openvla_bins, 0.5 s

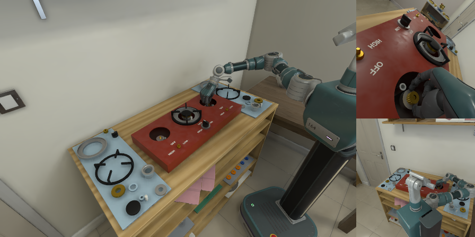R 198 -95 1184, 4 79 61, -73 44 -52, 11, tips 2 29 124, 28 66 125, 7 45 69, -10 42 62, -21 41 56. Base. Camera 1558, -4 -79 -61

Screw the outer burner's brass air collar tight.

128 128 128 128 128 128 0 139 137 128 123 118 126 128 128 128 128 128 128 128 128 128 128 128 128
